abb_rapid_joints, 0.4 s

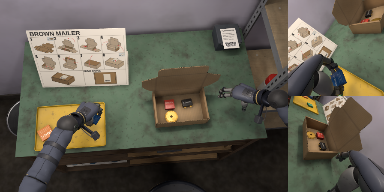R joints 37 54 -34 108 76 -66 -16, 525 -221 122, 6 7 -100, 63 77 9, 96, tips 15 -12 123, 24 105 124, 7 106 125, -10 40 66, -21 39 60. L joints 99 81 -113 105 95 -39 -13, 504 380 111, 0 1 -100, -84 54 0, 35, tips 15 -20 124, 24 -70 126, 7 -71 125, -10 -43 56, -22 -42 51. Torso joints 681. Base. Camera 145 201 1266, 36 -3 -93, -8 -100 0
T_ROB_R: MoveAbsJ [37.1,53.9,-33.8,108.0,76.1,-65.7,-15.9], vmax, fine, tool0;
T_ROB_R: g_MoveTo 96.0;
T_ROB_R: Set_thumb [14.8,-12.1,123.0];
T_ROB_R: Set_index [23.9,105.5,124.2];
T_ROB_R: Set_middle [6.6,106.3,125.5];
T_ROB_R: Set_ring [-10.1,39.7,66.3];
T_ROB_R: Set_little [-21.1,38.6,59.7];
T_ROB_L: MoveAbsJ [98.6,81.1,-113.0,104.6,95.1,-39.4,-13.2], vmax, fine, tool0;
T_ROB_L: g_MoveTo 35.2;
T_ROB_L: Set_thumb [15.0,-20.0,124.4];
T_ROB_L: Set_index [23.9,-69.9,125.6];
T_ROB_L: Set_middle [6.7,-70.5,125.0];
T_ROB_L: Set_ring [-10.1,-43.1,55.8];
T_ROB_L: Set_little [-22.0,-41.5,51.1];
Set_torso [681.0];
Set_base [0.0,0.0,0.0];

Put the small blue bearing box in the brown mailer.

T_ROB_R: MoveAbsJ [37.1,53.9,-33.8,108.0,76.2,-65.7,-15.9], vmax, fine, tool0;
T_ROB_R: g_MoveTo 95.6;
T_ROB_R: Set_thumb [14.9,-11.6,123.5];
T_ROB_R: Set_index [24.0,105.6,124.2];
T_ROB_R: Set_middle [6.6,106.5,125.5];
T_ROB_R: Set_ring [-10.1,39.8,65.9];
T_ROB_R: Set_little [-20.8,38.5,59.9];
T_ROB_L: MoveAbsJ [94.7,64.2,-109.4,104.7,106.7,-40.9,-30.8], vmax, fine, tool0;
T_ROB_L: g_MoveTo 20.3;
T_ROB_L: Set_thumb [15.9,-35.3,121.6];
T_ROB_L: Set_index [22.8,-61.1,123.6];
T_ROB_L: Set_middle [6.4,-63.7,123.0];
T_ROB_L: Set_ring [-10.2,-43.4,55.6];
T_ROB_L: Set_little [-21.6,-41.5,51.0];
Set_base [0.2,0.0,0.0];
